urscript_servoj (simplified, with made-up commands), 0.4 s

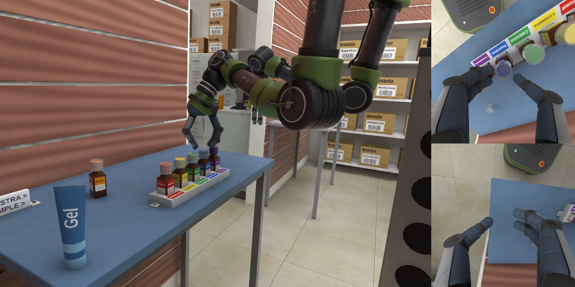R joints -13 3 113 -37 -104 -115, 477 -182 945, -3 6 -100, -42 90 7, 34, tips 0 -26 145, 12 25 147, -12 25 147. L joints -18 -4 114 -38 -102 -107, 436 169 905, -2 -5 -100, 40 91 -5, 34, tips 0 26 145, 12 -25 146, -12 -26 146. Torso joints 686. Base. Camera -155 765 1091, 66 -72 -22, -73 -68 4
right: servoj([-0.2339, 0.0548, 1.9742, -0.6378, -1.8213, -2.0021])
right: rq_move(186)
right: set_thumb([0.000, -0.026, 0.145])
right: set_index([0.012, 0.025, 0.147])
right: set_middle([-0.012, 0.025, 0.147])
left: servoj([-0.3116, -0.0699, 1.9881, -0.6598, -1.7815, -1.8631])
left: rq_move(187)
left: set_thumb([0.000, 0.026, 0.145])
left: set_index([0.012, -0.025, 0.146])
left: set_middle([-0.012, -0.026, 0.146])
set_torso([0.686])
set_base([0.000, 0.000, 0.0000])

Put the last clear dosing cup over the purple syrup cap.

right: set_index([0.012, 0.026, 0.146])
left: servoj([-0.3663, 0.1474, 1.7418, -0.6647, -1.7911, -1.8033])
left: rq_move(176)
left: set_thumb([0.000, 0.029, 0.146])
left: set_index([0.012, -0.027, 0.146])
left: set_middle([-0.012, -0.028, 0.146])
